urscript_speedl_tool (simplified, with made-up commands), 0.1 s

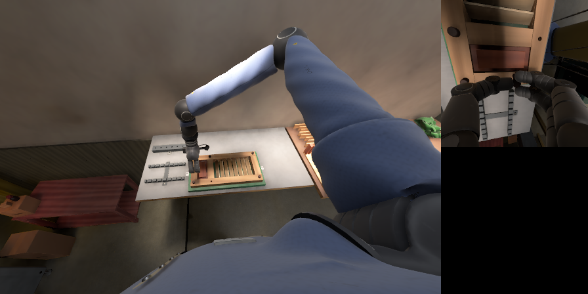R -141 725 436, 1 98 -20, 8 -20 -98, 1, tips 0 -13 159, 15 10 160, -15 11 160. Base. Head -15 50. Camera 821, 0 77 63, 100 0 0

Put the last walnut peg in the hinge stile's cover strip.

speedl(in_tool([0.173, 0.143, 0.026, 0.00, 0.00, 0.00]), a=5)
rq_move(255)
set_thumb([0.000, 0.000, 0.000])
set_index([0.000, 0.000, 0.000])
set_middle([0.000, 0.000, 0.000])
set_base([0.000, 0.000, 0.00])
set_head([0.00, 0.00])
